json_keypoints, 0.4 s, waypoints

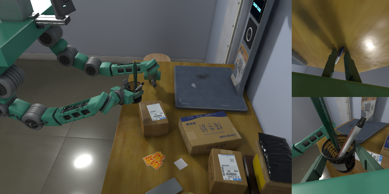R 533 -60 238, 46 83 -31, 88 -48 0, 75. L 608 334 4, 1 50 -86, -100 1 -1, 23. Base. Camera 659 -985 963, -6 77 -64, 100 7 0
{"right": {"points": [478.6, -159.6, 275.8, 491.4, -36.7, 238.5, 575.0, -82.4, 238.3]}, "left": {"points": [606.8, 273.2, 107.4, 586.6, 333.8, 3.5, 629.6, 333.3, 3.8]}, "base": [0.0, 0.0, 0.000]}

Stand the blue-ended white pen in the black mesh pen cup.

{"right": {"points": [479.0, -159.8, 276.1, 494.4, -38.3, 238.9, 572.9, -81.2, 238.8]}, "left": {"points": [606.7, 273.3, 106.4, 598.1, 333.7, 2.6, 618.3, 333.4, 2.7]}, "base": [0.0, 0.1, 0.000]}
